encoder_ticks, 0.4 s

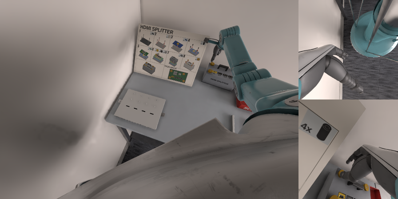R joints 35 43 5 55 10 -66 37, 489 -669 984, 0 0 -100, 50 -87 1, 19, tips 15 23 124, 15 71 125, 7 44 71. L joints -34 12 -9 80 10 -49 7, -22 257 644, -71 0 -70, -70 3 71, 96, tips 15 12 123, 21 -106 124, 4 -106 125. Torso joints 436. Base. Head -26 57. Camera 95 -30 1479, 49 -23 -84, -43 -90 0
2449,2535,2105,2675,2166,1293,2468,19,15,23,124,15,71,125,7,44,71,1660,2188,1944,2953,2157,1485,2122,96,15,12,123,21,-106,124,4,-106,125,436,0,0,2048,1758,2701

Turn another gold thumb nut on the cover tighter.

2436,2537,2111,2688,2170,1289,2470,20,15,23,124,15,71,125,7,44,73,1659,2188,1944,2953,2157,1485,2122,96,15,12,123,21,-106,124,4,-106,125,436,0,0,2048,1759,2701
